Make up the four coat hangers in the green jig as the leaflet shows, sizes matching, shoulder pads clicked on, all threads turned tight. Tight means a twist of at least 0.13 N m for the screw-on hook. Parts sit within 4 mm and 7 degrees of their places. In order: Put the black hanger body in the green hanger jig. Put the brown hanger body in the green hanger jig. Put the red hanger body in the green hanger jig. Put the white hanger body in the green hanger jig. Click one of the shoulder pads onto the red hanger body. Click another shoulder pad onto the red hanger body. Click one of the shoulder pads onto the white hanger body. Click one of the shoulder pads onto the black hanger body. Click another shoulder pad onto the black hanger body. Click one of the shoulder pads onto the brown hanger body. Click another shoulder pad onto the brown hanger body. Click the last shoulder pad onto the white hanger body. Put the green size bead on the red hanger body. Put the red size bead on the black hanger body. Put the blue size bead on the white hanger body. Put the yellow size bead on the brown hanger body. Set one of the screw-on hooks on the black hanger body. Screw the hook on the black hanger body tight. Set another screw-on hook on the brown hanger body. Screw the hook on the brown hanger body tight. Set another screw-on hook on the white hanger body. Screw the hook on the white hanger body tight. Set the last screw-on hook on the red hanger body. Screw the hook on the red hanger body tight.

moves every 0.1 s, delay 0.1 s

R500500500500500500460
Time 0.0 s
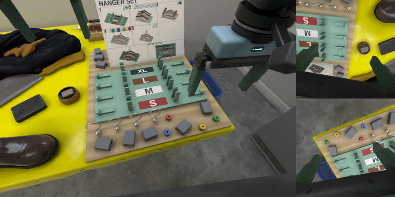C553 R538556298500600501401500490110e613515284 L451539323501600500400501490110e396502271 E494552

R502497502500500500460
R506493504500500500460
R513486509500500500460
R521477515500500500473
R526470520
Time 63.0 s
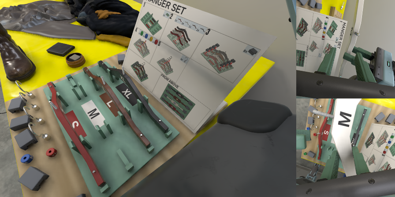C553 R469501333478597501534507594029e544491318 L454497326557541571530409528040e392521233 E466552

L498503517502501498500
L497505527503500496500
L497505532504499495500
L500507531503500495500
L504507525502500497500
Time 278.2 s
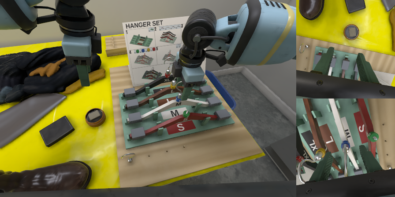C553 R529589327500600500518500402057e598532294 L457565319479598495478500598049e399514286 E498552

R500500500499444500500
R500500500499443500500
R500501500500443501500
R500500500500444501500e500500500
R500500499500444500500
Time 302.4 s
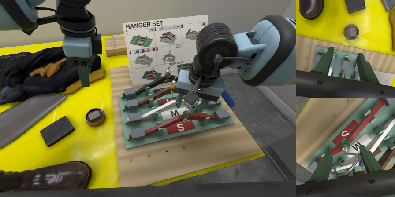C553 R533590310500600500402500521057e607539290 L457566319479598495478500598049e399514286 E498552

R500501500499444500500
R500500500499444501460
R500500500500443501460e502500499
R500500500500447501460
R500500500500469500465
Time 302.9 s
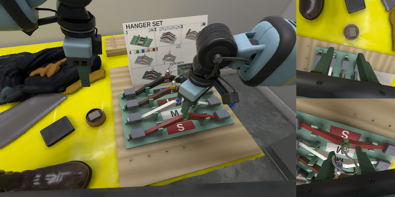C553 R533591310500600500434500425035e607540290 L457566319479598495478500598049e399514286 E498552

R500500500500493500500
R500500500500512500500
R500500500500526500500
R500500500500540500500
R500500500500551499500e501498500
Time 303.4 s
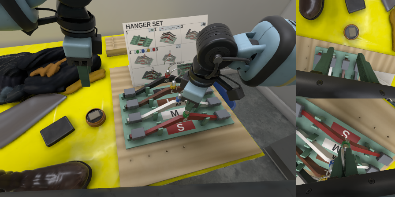C553 R533590311500600500440500420004e607540290 L457566319479598495478500598049e399514286 E498552

R500500500500556499500
R500500500500557499500e500496500
R500500500500558499500
R500500500500558499500
R500500500500557499500e500497500
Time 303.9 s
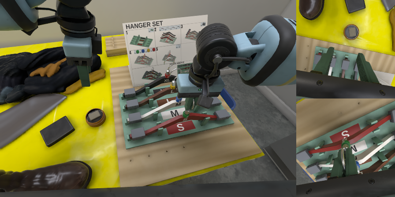C553 R533591311500600500402500519004e607539290 L457566320479598495478500598049e399514286 E498552

R500500500500557499500
R500500500501558499500
R500500500501558499500
R500500500500557499500e500495500
R500500500500557499500
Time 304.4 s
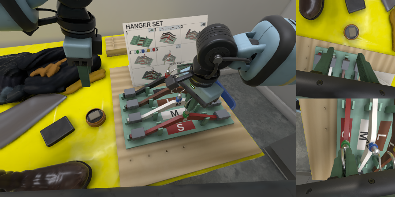C553 R533591311500600500459500591004e607539290 L457566320479598495478500598049e399514286 E498552

R500500500500558499500
R500500500500558499500
R500499500500558499500e500496500
R500499499500557499500
R500499499500557499500
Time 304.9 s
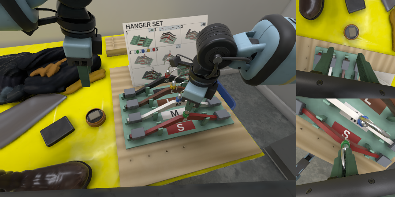C553 R533591311500600500560500580004e607537290 L457566319479598495478500598049e399514286 E498552

R500500499500558499500
R500500500500558499500e500495500
R500500500500557499500
R500499500500557499500
R500499500500558500500
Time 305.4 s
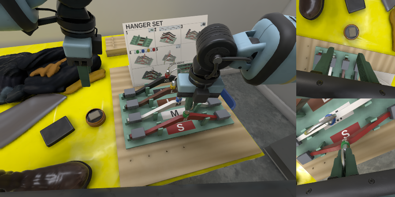C553 R533591311500600500599500486004e607536290 L457566320479598495478500598049e399514286 E498552

R500499500500558500500e499496500
R500500500500557500500
R499500500500557499500
R500499500500554499500
R500499500500534500500e501495499
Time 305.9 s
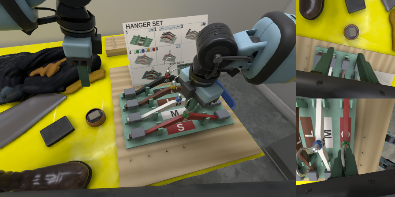C553 R533590311500600500536500407004e607534290 L457566319479598495478500598049e399514286 E498552

R500500500500513500500
R500500499500502500500
hold
R500499500500499500540
R500499500500499500540 L500500500
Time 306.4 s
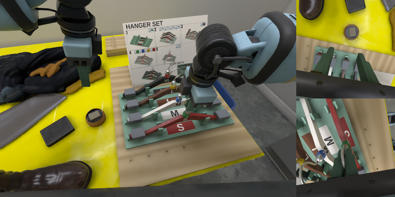C553 R533591310500600500506500400004e607534290 L457566319479598495478500598049e399514286 E498552

R500499500500498500540
R500500500500495500532
R500500500500490500500
R500500500499481500500
R500500500499471500500
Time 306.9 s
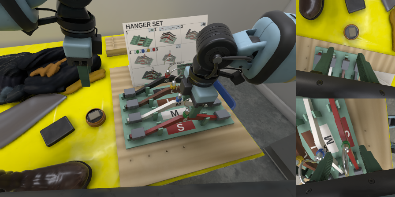C553 R533590311500600500518500402057e607534290 L457566320479598495478500598049e399514286 E498552

R500501500500458501500
R500501500500449501500
R500500500500445500500e501501500
R500500500500444500500
R500500500500443501500
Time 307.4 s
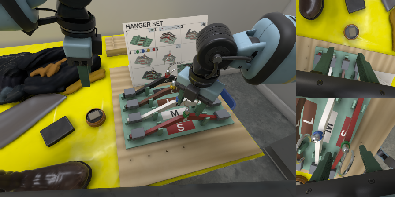C553 R533590311500600500580500440057e607535290 L457566319479598495478500598049e399514286 E498552

R500500500500443501500e499500500
R500500500500444500500
R500500500500443500500
R500500500499443501500
R500500500499444501500
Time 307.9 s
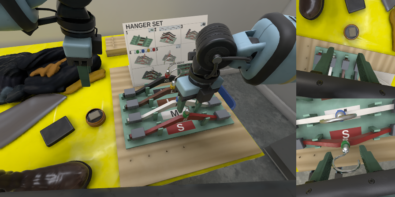C553 R533591311500600500587500550057e607537290 L457566320479598495478500598049e399514286 E498552

R500500500500444500500e501501500
R500500500500443500500
R500500500500443501500
R500500500500444501500e502500499
R500500500500444500500
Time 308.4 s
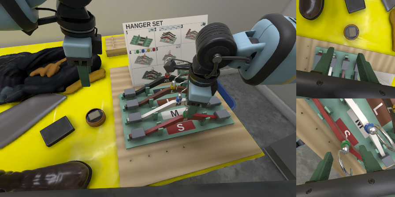C553 R533590311500600500511500599057e607538290 L457566319479598495478500598049e399514286 E498552

R500500500500443500500
R500500500499443501500
R500500500499443501500e500501500
R500500500500444500500
R500500500500444500500
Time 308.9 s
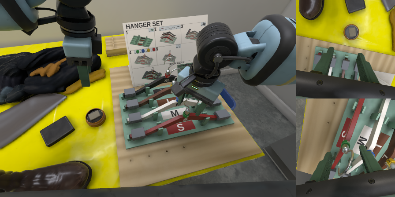C553 R533590310500600500419500558057e607538290 L457566319479598495478500598049e399514286 E498552

R500500500500443500500
R500500500500443501500e499500500
R500500500500443501500
R500500500500443500460
R500501500500444500460
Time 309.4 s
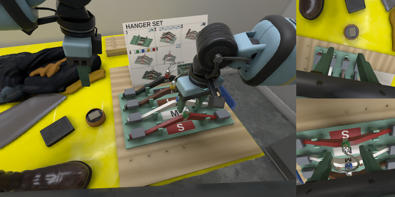C553 R533590311500600500414500449057e607540290 L457566320479598495478500598049e399514286 E498552

R500500500499448500460e501500500
R500500500499469500462
R500500500500493500500
R500500500500512500500
R500500500500525500500
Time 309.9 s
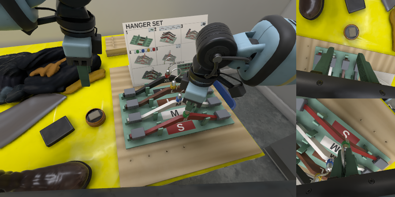C553 R533590310500600500453500412004e607540290 L457566319479598495478500598049e399514286 E498552

R500500500500540500500
R500500500500551500500e499498500
R500500500500556500500
R500500500500557499500
R500500500500558499500e500496500
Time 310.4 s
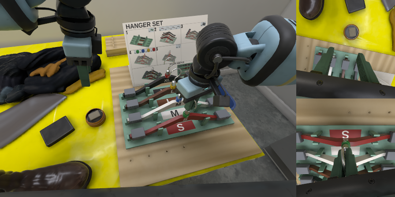C553 R533590311500600500406500466004e607540290 L457566319479598495478500598049e399514286 E498552

R500500500501558499500
R500500500501557499500
R500500500500557499500
R500500500500558499500e500495500
R500500500500558499500
